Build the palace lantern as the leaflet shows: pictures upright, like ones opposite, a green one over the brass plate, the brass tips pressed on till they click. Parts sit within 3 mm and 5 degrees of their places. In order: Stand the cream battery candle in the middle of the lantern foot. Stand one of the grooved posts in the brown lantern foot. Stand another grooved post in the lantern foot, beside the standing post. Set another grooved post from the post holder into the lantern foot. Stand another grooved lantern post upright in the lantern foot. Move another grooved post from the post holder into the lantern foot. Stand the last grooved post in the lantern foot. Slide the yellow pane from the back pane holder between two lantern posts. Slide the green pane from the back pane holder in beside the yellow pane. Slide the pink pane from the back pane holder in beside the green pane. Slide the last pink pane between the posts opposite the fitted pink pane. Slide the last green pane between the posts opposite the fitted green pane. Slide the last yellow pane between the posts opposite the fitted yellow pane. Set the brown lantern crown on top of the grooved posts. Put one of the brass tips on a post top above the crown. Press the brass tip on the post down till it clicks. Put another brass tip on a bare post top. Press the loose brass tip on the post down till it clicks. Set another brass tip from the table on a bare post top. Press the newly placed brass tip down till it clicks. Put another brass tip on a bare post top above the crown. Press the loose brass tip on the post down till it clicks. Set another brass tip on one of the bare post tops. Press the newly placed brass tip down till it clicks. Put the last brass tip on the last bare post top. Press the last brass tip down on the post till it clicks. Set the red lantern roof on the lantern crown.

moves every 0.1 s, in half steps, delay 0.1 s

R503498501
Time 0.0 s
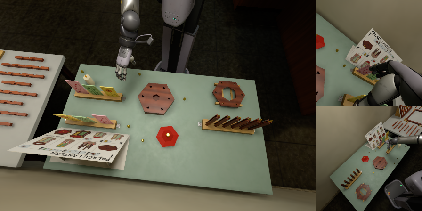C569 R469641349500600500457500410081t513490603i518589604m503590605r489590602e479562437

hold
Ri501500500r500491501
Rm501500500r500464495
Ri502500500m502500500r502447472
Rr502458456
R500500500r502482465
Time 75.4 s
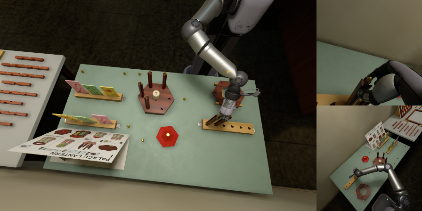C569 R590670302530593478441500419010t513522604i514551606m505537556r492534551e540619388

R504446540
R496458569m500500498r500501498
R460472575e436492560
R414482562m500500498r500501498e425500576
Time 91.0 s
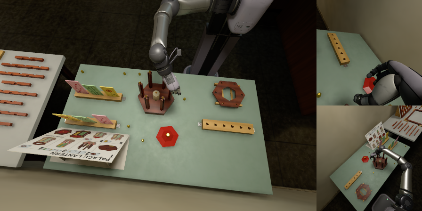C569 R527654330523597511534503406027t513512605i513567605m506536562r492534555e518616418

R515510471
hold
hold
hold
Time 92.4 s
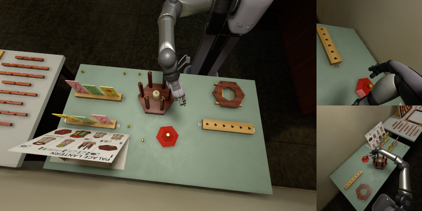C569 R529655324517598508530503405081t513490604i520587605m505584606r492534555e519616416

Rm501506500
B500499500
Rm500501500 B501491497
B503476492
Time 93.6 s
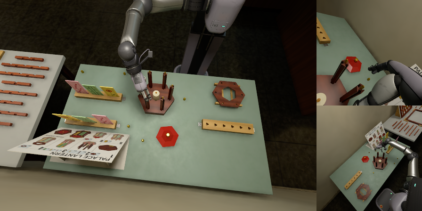C569 R489656331518598507523503403081t513490603i520587605m505590605r492534555e486616423

B511484495
B517473492
B522464489
B526457486
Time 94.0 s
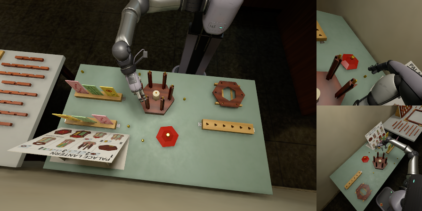C569 R474655329518598507521503402081t513490603i520587605m505590605r492534555e475616421

B530451484
B533446482
B535441481
B536439480
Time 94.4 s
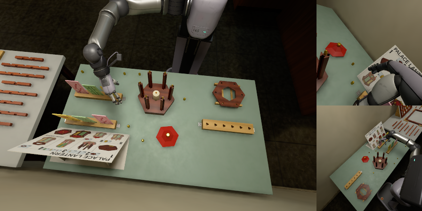C569 R447655326518598506516503401081t513490603i520587605m505590605r492534555e449616418

B537438480
B537439480
B536441480
B534444481
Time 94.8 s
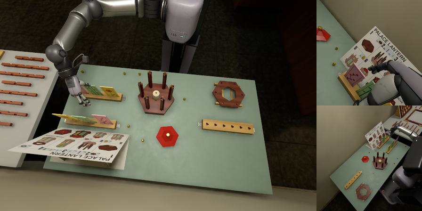C569 R412655324519598505510503401081t513490603i520587605m505590605r492534555e420616416

B531448483
B528454486
B524461488
B519469490
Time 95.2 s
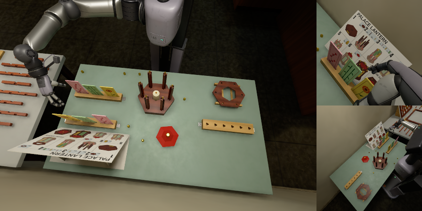C569 R385656324519598504506503400081t513490603i520587605m505590605r492534555e397616416

B514478492
B508487495
hold
hold
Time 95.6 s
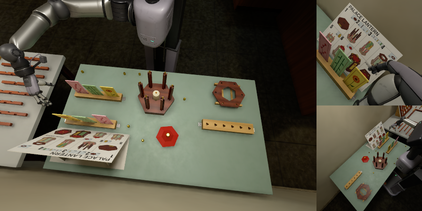C569 R375656325519598504505503400081t513490603i520587605m505590605r492534555e389616416

hold
hold
hold
hold
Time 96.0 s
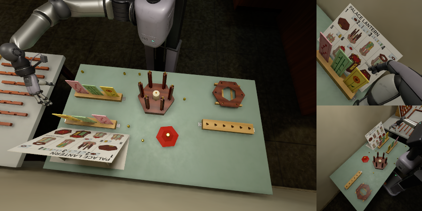C569 R376655325519598504505503400081t513490603i520587605m505590605r492534555e389616416

hold
hold
R504490491500502504500t500505501i500495500m500494500
R505490478500506507500t500511501i500489500m500488500
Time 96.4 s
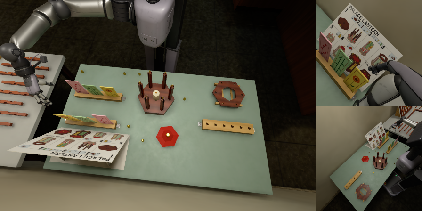C569 R376655325519598504504503400081t513491604i520585606m505588605r492534555e389616416

R508510450501510513500t500513501m500488500
R512538426503514519500t500512500i500494498m500488500
R515562408503516524500t500511500i500492499m500488500
R514572406504518526500t500512500i500488500m500488500
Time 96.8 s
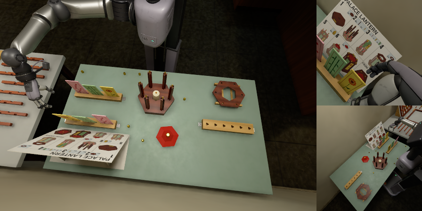C569 R377659315510599504498505400054t513506605i520573605m505572605r492534555e391615408

R512568429504516521500t500502500i500498500m500498500
R508556457502510515500t500506500i500498500m500499500r500500499
R505538482499506510500t500502500i500496500m500497500r499500500
Rt500504500i500495500m500495500r500500501
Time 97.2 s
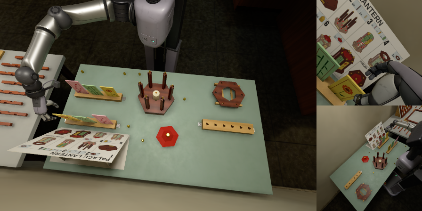C569 R378670306501600506490506401039t513514605i520565605m505566605r491534555e394616399

Rt500504500i500495500m500495500r500500501
Ri500499500m500499500
R503498501500500500500t500508498i500497499m500497499r500500498
Rt500502500i500499500m500499500r500500499
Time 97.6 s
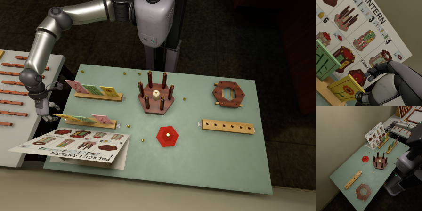C569 R378670306500600505490505401032t513518604i520562605m505563605r492534555e394616399

Rt500499500
Rt500501501i500498501m500497501r500500501
R503506501t500504500i500496500m500495500
R503518501i500495500m500495500
R501532502t500505500i500494500m500495500
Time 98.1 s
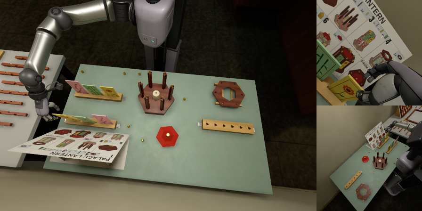C569 R378671306500600505490505401025t513521605i520559605m505558605r492534555e394617399

R501540502t500504500i500495500m500495500e499524498
R501538502t500504500i500495500m500495500
R501532502t500504500i500494500m500495500
R502520503t500504500i500495500m500495500
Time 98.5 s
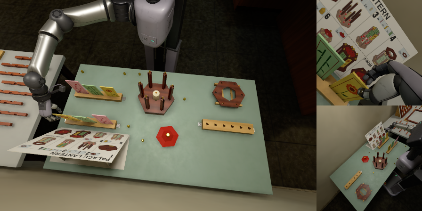C569 R378677306501600505490505401013t513527605i520552606m505551605r492534556e394620398

R504510502t500504500i500494500m500495500
Rt500505500i500494500m500495500
Rt499505500i500494500m500495500
Rt499505500m500495500
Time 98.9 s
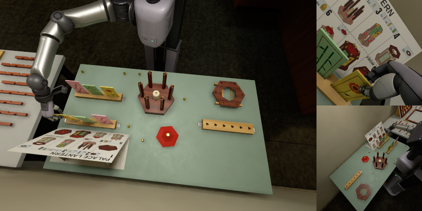C569 R378679306500600505490505401002t513531605i520545606m505546606r492534556e394620398

Rt500503499i499497499m500499499
Rt501508497i499496498m500498498r500500498
Rt502512495i498494497m499496497
Rr500500497
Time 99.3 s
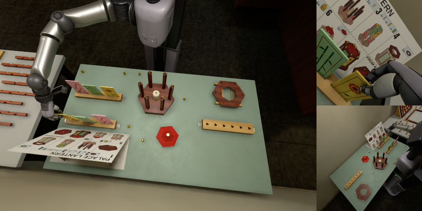C569 R378679306501600505490505401000t513532604i520544606m505545605r492534554e394620398

R503494501t501512496i498493498m499494498
R503482501m500494497r500500498
R503466501i499492497r500500498
R503450501i499493497r500500498
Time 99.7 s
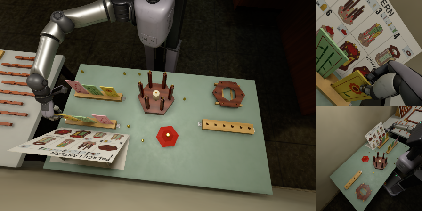C569 R378677306500600505490505401000t513532605i520544606m505544605r492534551e394620399

R504436502
R511414502m500495498r500500498
R523398507
R549386509
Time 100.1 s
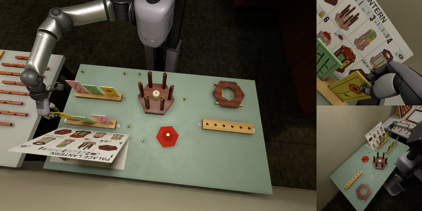C569 R378668306500600505490505401000t513532605i520543606m506544605r492534549e394615400

R577388517t502512496r500501498e496456524
R605402523
R624422528
R635438530
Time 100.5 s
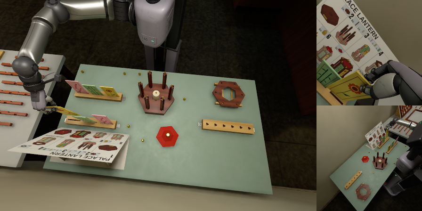C569 R392650309500600505490505401000t513532605i520543606m506545606r492535547e393608404

R643448530r500501499
R645452531502500499500e506470506
R645452531e511470495
R645452531e514468489
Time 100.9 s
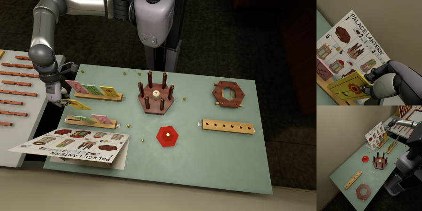C569 R414642313500600505490505401000t513532605i520543606m506545606r492536546e394602406

R645454531e520462480
R645452531e526456474
R645454531e533452467
R645454531e540450463
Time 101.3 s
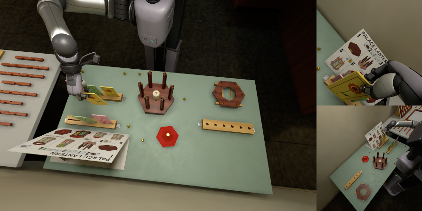C569 R434636317501600505490505401000t513532605i520543606m506545606r492536546e398596402

R645454531500498500500e545448459
R640456530500488500500e546454461
R633456529497476499500t503513496m499494497e544460465
R625460529497462499500e537470469
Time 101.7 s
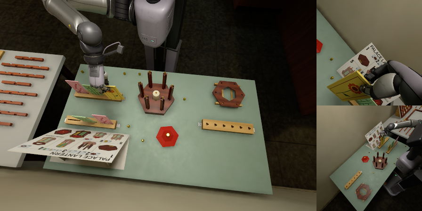C569 R456629322500600505493505400000t513532605i520543606m506545606r492536546e405588396

R621462527497454499500e536476470
R619462526496450498500e535482469
R618462525494448499500e536484467
R618462525494448499500e540486465
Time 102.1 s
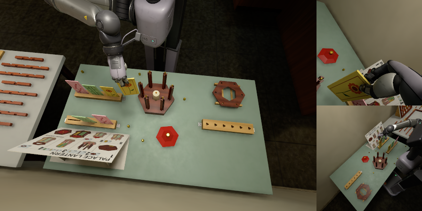C569 R477622327500600503520503402000t514532605i520544606m506545606r492536546e411585391

R616462526494448499500e543488463
R618464525496446498500
R616464526495446496500
R617464523495446496500
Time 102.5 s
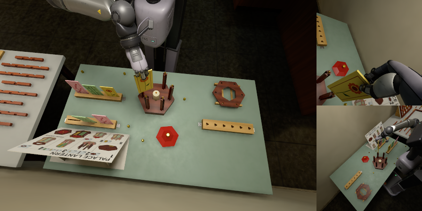C569 R493617330499600500544501410000t514532605i520544606m506545606r492536546e418583385

R615472524495448496500e554498454
R602498523497450495500e545512452
R586528519498454497500e532526454
R555546512498464497500
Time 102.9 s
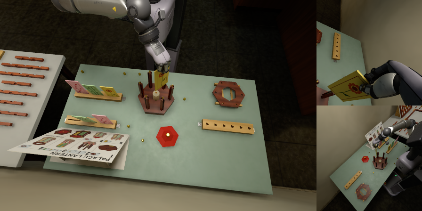C569 R512615334502600498569497428000t514532605i520544606m506545606r492536546e426584378

R530550507498474497500
R512542504
R504530502
R501520502
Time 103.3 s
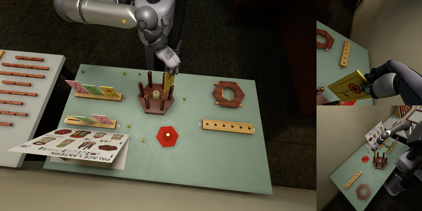C569 R515622334503600498577496436000t514532605i520544606m506545606r492536546e426587375

R501514502
hold
hold
hold
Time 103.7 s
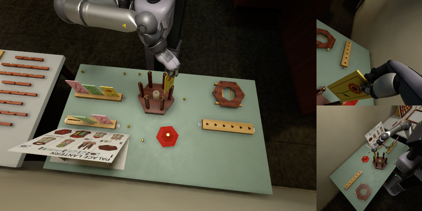C569 R515624334504600498577496436000t514532605i520544606m506545606r492536546e425588375

hold
hold
hold
R502502499499496503500
R502506499500494504500
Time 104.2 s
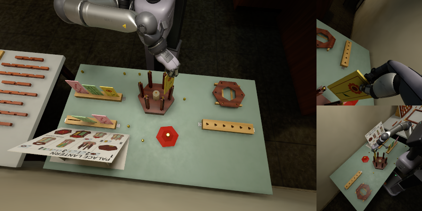C569 R515624334503600498578496437000t514532605i520544606m506545606r492536546e425588375

R502510499499492506500
R502512499499492506500
R503518501
R503524501
